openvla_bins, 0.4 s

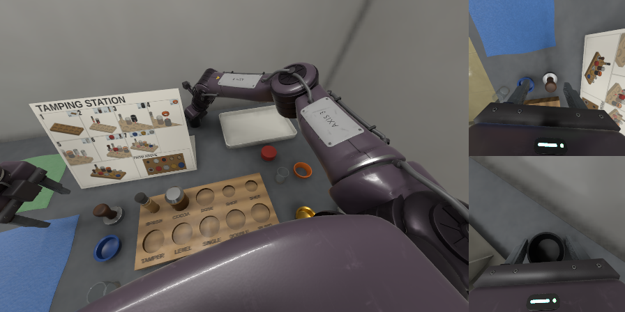R -206 -186 760, -47 22 86, 57 -67 48, 77. L -443 123 380, 0 58 82, -1 -82 58, 70. Base. Camera 544, 0 -58 -81

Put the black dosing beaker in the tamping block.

128 128 128 128 127 128 159 128 128 128 128 128 128 162 128 128 128
